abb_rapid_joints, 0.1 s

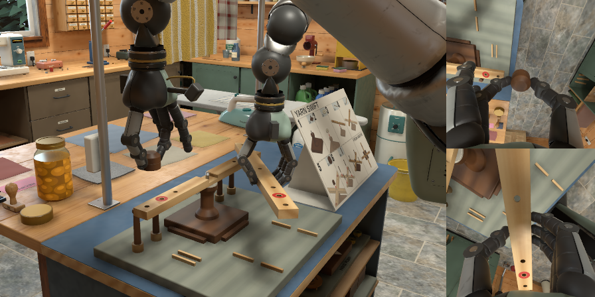R joints 122 17 -112 124 -63 19 -16, 397 -40 196, 0 0 -100, -85 -52 0, 30, tips 0 -25 144, 23 23 147, 0 23 146, -23 23 146. L joints 134 31 -125 103 -72 34 61, 527 195 297, 0 -1 -100, 9 100 -1, 27, tips 0 24 145, 23 -79 145, 0 -21 146, -23 -79 145. Torso joints 808. Base. Camera 126 819 548, 38 -87 -31, -92 -40 2
T_ROB_R: MoveAbsJ [122.0,16.6,-111.8,123.5,-63.2,18.7,-16.1], vmax, fine, tool0;
T_ROB_R: g_MoveTo 30.3;
T_ROB_R: Set_thumb [0.0,-25.1,144.2];
T_ROB_R: Set_index [23.0,23.0,146.6];
T_ROB_R: Set_middle [0.0,22.9,146.4];
T_ROB_R: Set_ring [-23.0,22.8,146.4];
T_ROB_L: MoveAbsJ [134.4,31.1,-124.7,103.3,-72.3,33.7,61.1], vmax, fine, tool0;
T_ROB_L: g_MoveTo 27.4;
T_ROB_L: Set_thumb [0.0,23.7,144.7];
T_ROB_L: Set_index [23.0,-79.5,145.0];
T_ROB_L: Set_middle [0.0,-21.4,146.2];
T_ROB_L: Set_ring [-23.0,-79.5,145.0];
Set_torso [808.0];
Set_base [0.0,0.0,0.0];

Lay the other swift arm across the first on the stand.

T_ROB_R: MoveAbsJ [123.0,18.0,-116.0,119.1,-61.9,19.6,-38.1], vmax, fine, tool0;
T_ROB_R: g_MoveTo 15.4;
T_ROB_R: Set_thumb [0.0,-2.7,135.3];
T_ROB_R: Set_index [23.0,11.1,143.1];
T_ROB_R: Set_middle [0.0,10.8,142.6];
T_ROB_R: Set_ring [-23.0,10.4,142.4];
T_ROB_L: MoveAbsJ [134.4,31.2,-124.7,103.5,-72.3,33.6,61.2], vmax, fine, tool0;
T_ROB_L: g_MoveTo 13.0;
T_ROB_L: Set_thumb [0.0,8.3,139.1];
T_ROB_L: Set_index [23.0,-79.4,145.1];
T_ROB_L: Set_middle [0.0,1.8,137.3];
T_ROB_L: Set_ring [-23.0,-79.4,145.1];
Set_torso [809.3];
Set_base [0.1,0.0,0.0];
